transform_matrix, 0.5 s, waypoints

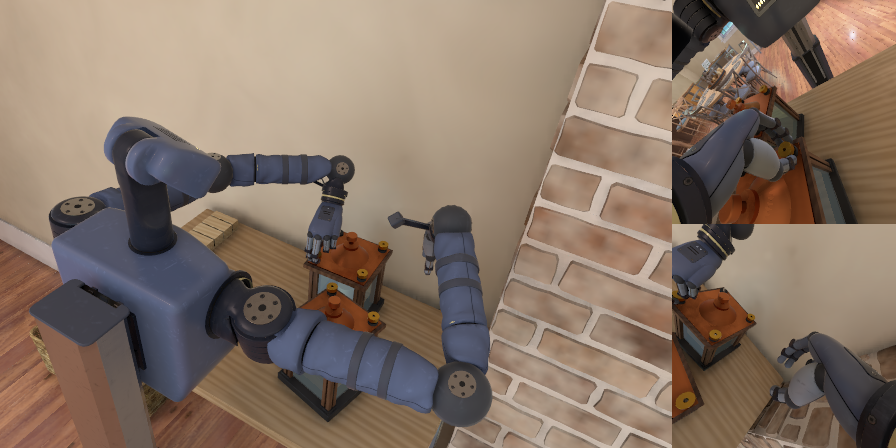R 476 -365 1203, 5 2 -100, 94 34 6, 37, tips 15 21 125, 23 72 125, 6 73 125, -10 40 66, -21 39 59. L 486 -75 1072, -6 -2 -100, 97 24 -6, 18, tips 17 -30 124, 24 -63 125, 7 -64 125, -10 -43 56, -22 -42 51. Base. Camera -450 -606 1994, 71 36 -61, 50 -86 7
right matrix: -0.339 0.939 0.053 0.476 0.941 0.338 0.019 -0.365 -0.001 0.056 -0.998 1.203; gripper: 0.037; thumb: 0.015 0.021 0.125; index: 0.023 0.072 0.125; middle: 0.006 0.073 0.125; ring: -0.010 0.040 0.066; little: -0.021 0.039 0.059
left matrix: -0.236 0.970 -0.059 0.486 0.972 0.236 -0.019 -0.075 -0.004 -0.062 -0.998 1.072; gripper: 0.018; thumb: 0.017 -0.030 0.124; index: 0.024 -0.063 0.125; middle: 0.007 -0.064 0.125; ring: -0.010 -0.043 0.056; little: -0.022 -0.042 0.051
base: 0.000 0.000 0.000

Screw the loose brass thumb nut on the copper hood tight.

right matrix: -0.339 0.939 0.053 0.476 0.941 0.338 0.020 -0.366 0.000 0.057 -0.998 1.203; thumb: 0.015 0.020 0.125; index: 0.023 0.073 0.125
left matrix: -0.209 0.976 -0.054 0.486 0.978 0.209 -0.011 -0.077 0.000 -0.055 -0.998 1.073; gripper: 0.003; thumb: 0.015 -0.037 0.122; index: 0.023 -0.059 0.125; middle: 0.006 -0.060 0.124; ring: -0.011 -0.042 0.056
base: 0.000 0.000 -0.001
